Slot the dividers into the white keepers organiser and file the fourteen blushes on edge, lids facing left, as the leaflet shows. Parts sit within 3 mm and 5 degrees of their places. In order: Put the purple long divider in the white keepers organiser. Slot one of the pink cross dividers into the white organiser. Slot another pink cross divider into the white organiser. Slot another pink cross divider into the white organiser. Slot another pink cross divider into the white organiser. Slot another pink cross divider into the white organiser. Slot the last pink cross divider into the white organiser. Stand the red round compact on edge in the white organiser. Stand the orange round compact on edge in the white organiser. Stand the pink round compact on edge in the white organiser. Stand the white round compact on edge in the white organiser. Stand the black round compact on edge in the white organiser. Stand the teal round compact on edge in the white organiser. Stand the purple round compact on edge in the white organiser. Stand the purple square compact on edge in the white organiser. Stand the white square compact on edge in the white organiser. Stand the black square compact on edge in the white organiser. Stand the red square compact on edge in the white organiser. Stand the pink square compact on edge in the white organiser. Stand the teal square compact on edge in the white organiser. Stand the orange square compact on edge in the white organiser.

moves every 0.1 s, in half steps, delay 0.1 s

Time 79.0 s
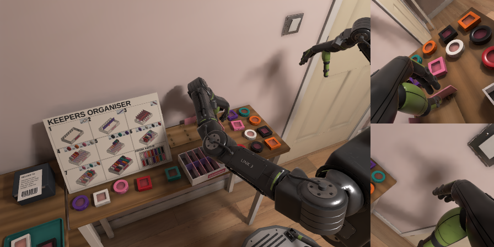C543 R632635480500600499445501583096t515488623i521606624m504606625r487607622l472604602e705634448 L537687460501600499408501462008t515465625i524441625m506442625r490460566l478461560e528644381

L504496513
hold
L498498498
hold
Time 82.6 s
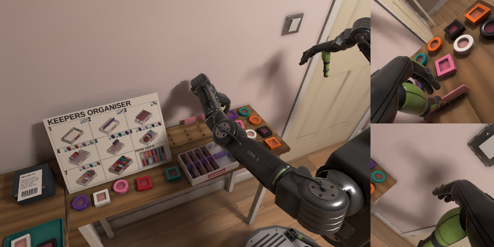C543 R632635480500600499445501583096t515488623i521606624m504606625r487607622l472604602e705634448 L538688466498600504407499463008t515465625i524441625m506442625r490460566l478461560e533641386

L488500531525500507500
L488500527523500509500
L489500521519500509500
L495498509512500504500
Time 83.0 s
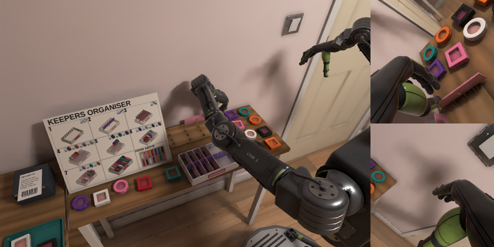C543 R632635480500600499445501583096t515488623i521606624m504606625r487607622l472604602e705634448 L535688473492598520407500463008t515465625i524441625m506442625r490460566l478461560e533642385

hold
hold
hold
L501510496
L499520496
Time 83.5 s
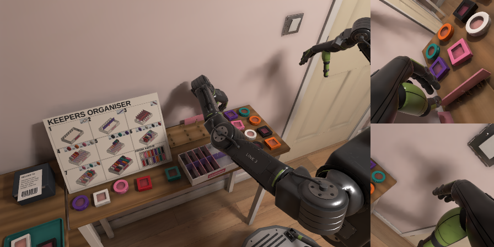C543 R632635480500600499445501583096t515488623i521606624m504606625r487607622l472604602e705634448 L535688474491597523407500463008t515465625i524441625m506442625r490460566l478461560e532643385

L499530496
L501534496500500502500
L501532496
L501524496
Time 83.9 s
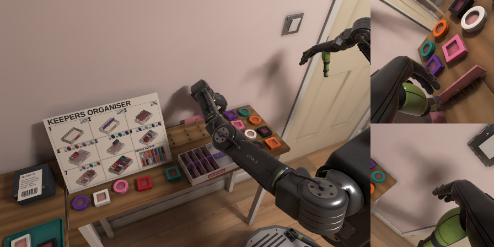C543 R632635480500600499445501583096t515488623i521606624m504606625r487607622l472604602e705634448 L535694474490597522407500462008t515465625i524441625m506442625r490460566l478461560e534645385

L501516496
L501510496
L499504496
hold
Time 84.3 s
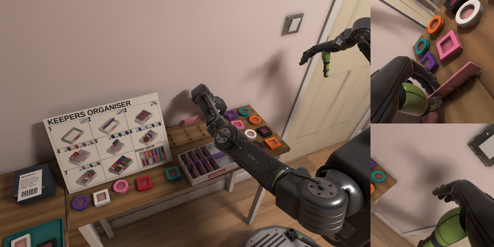C543 R632635480500600499445501583096t515488623i521606624m504606625r487607622l472604602e705634448 L535699474490597522407499463008t515465625i524441625m506442625r490460566l478461560e535646386

hold
Lt500494500i500504500m500505500
hold
Lt500494500i500505500m500505500
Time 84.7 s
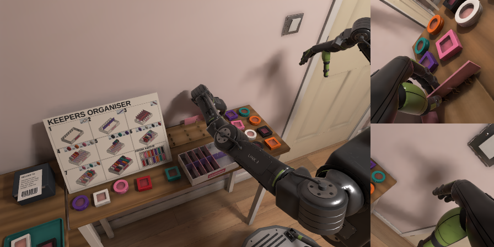C543 R632635480500600499445501583096t515488623i521606624m504606625r487607622l472604602e705634448 L535699474490597522407499462004t515462625i524443625m506444625r490460566l478461560e535646386

Lt500499500i500505500m500501500
L501498496t500496499i500501500m500501499
Lt501491497i499502499m500503498r500500499l501500499
Lt502486495i499503498m500505497r500500497l501500497
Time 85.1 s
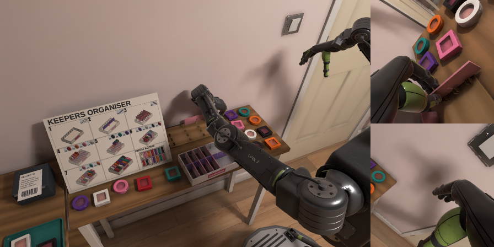C543 R632635480500600499445501583096t515488623i521606624m504606625r487607622l472604602e705634448 L535699474490597522407499462000t515461625i524446626m506446626r490460566l478461560e535646386

Lt502486495i499505497m500506497
Lt501488496r500500497l501500497
L501496496r500500497l501500498
L501490496l501500498
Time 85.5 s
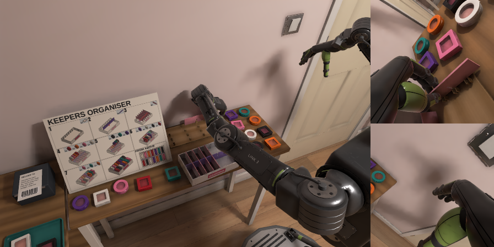C543 R632635480500600499445501583096t515488623i521606624m504606625r487607622l472604602e705634448 L535699474490597522407499462000t515459624i524445625m507446625r490460563l479461556e535646386

L501482494r500500497l500500498
L501468494e483490492
L501454492r500499497l500500498
L500440484
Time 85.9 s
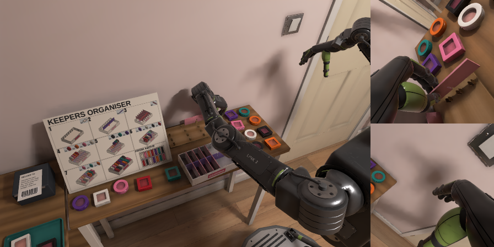C543 R632635480500600499445501583096t515488623i521606624m504606625r487607622l472604602e705634448 L535695474490597523407499462000t515459624i524445625m507446625r490460560l479461554e533646385

L500436472
L495452447r500499498l500499499
L492472422500498498500
L488486406
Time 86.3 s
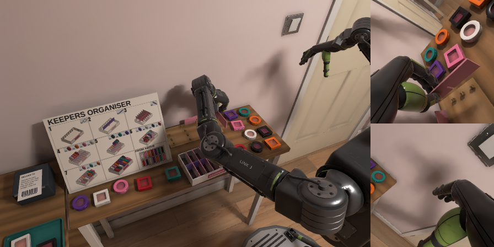C543 R632635480500600499445501583096t515488623i521606624m504606625r487607622l472604602e705634448 L534683466489597523407499462000t515459624i524445625m507446625r490459557l479460552e523646377

L488490395498498498500r500499499l500499499
L490496392498498498500
L490502390498498498500
L488506391498498498500
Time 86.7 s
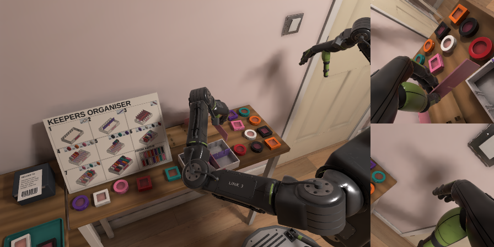C543 R632635480500600499445501583096t515488623i521606624m504606625r487607622l472604602e705634448 L532682444489597523408499460000t515459624i524445625m507446625r490458556l478459551e510654357

L487510397498498498500e467512401
L491510416498498498500e477504418
L493508443
L496504469
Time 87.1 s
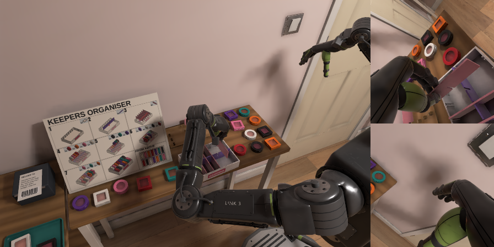C543 R632635479500600499445501583096t515488623i521606624m504606625r487607622l472604602e705634448 L529684424490597522409500459000t515459624i524445625m507446625r490458556l478459551e503657336

hold
L500498498
hold
hold
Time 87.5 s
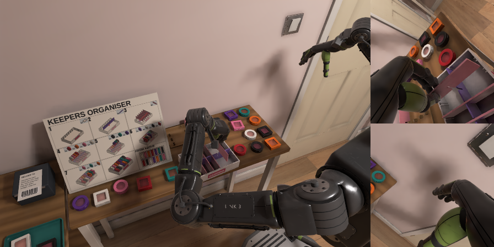C543 R632635480500600499445501583096t515488623i521606624m504606625r487607622l472604602e705634448 L529684422490597522409500459000t515459624i524445625m507446625r490458556l478459551e502658333

hold
hold
L500498500
hold
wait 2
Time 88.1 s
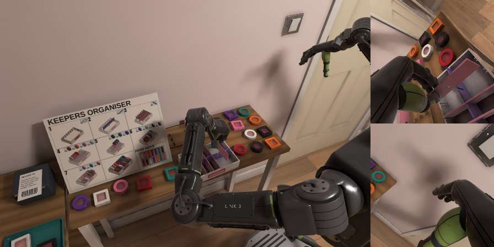C543 R632635480500600499445501583096t515488623i521606624m504606625r487607622l472604602e705634448 L529684422490597522409500459000t515459624i524445625m507446625r490458556l478459551e502658333

L500498498502500500500
L500500498
L499504496504500501500
L499506496508500499500
L499506496510502499500
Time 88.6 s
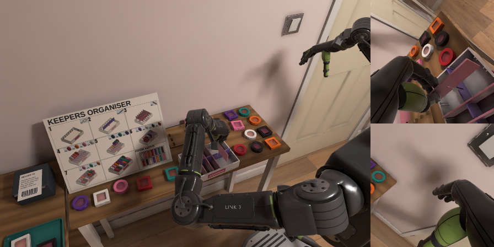C543 R632635480500600499445501583096t515488623i521606624m504606625r487607622l472604602e705634448 L529685422490596524409501459000t515459624i524445625m507446625r490458556l478459551e502658332

L499508496510502499500
L501510496508500499500
L501510496
L500508498502500500500t502488496m499507497r499499499l500499500
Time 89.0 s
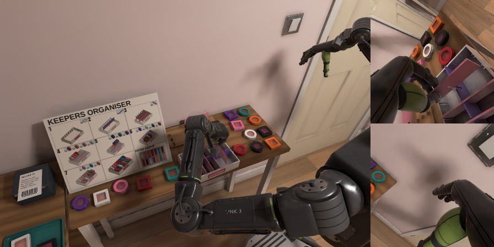C543 R632635480500600499445501583096t515488623i521606624m504606625r487607622l472604602e705634448 L529687422491595531409504459000t515459624i524445625m507446625r490458556l478459551e502660328

L500510498
L501510496
L501506496
L501504496498502500500
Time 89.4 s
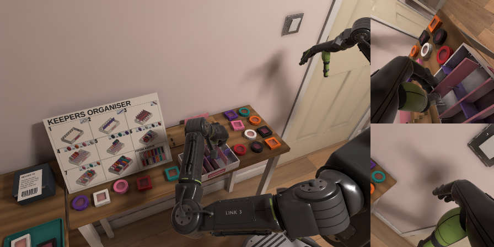C543 R632635480500600499445501583096t515488623i521606624m504606625r487607622l472604602e705634448 L529690421491595531409504459000t515459625i524445625m506446625r489457556l478458551e503661327

L500504498494500497500
L500504502493500495500
L500506502494500497500
L500506502496500499500
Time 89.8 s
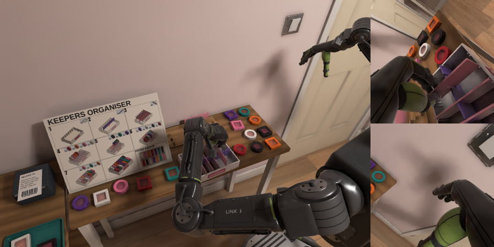C543 R632635480500600499445501583096t515488623i521606624m504606625r487607622l472604602e705634448 L529691422493596527409505460000t515459625i524445625m506446625r489457556l478458551e503661329

L500508500
L498508498
L498510498
L500510498
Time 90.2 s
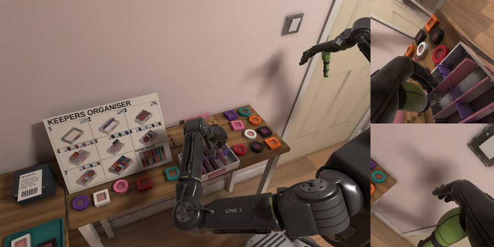C543 R632635480500600499445501583096t515488623i521606624m504606625r487607622l472604602e705634448 L529693422493596526409504460000t515459625i524445625m506446625r489457556l478458551e503662330

L500510498
L500510498
L500510498
L500510498
